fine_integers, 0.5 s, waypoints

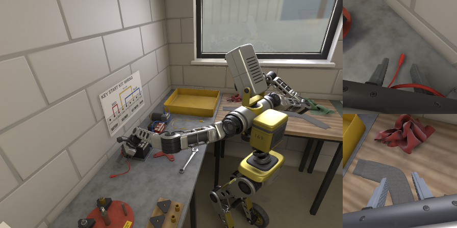R 298 -500 172, 55 -23 -80, -40 -92 0, 50. L 407 675 86, 10 70 -70, 96 -26 -13, 47. Base. Camera -449 895 839, 71 -51 -49, -61 -79 -8
29771,-50029,17232,28122,-5822,9259,4960,40733,67533,8627,-20052,-14530,-7175,4662,0,0,0

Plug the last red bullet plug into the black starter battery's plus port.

29784,-50022,17237,28121,-5823,9253,4960,40734,69948,5838,-18345,-16622,-7862,5061,12,2,-3
